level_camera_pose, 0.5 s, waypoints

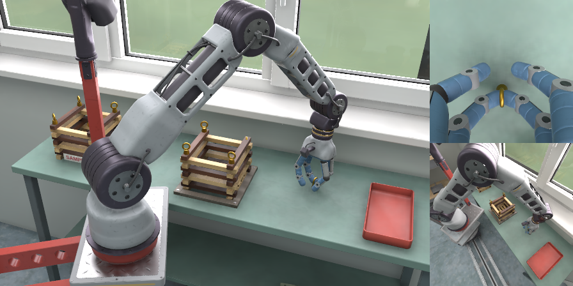R 285 835 1160, -9 99 -10, -75 0 67, 23, tips 19 -20 146, 18 19 147, -18 5 145, -18 -5 145. Base. Camera 1584, 0 52 86, 100 0 0
R571709540491599490425500567023t500500500i500500500m500500500r500500500 B500500500

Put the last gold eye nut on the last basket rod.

R571704540491599490425500567023m500487492r500516492
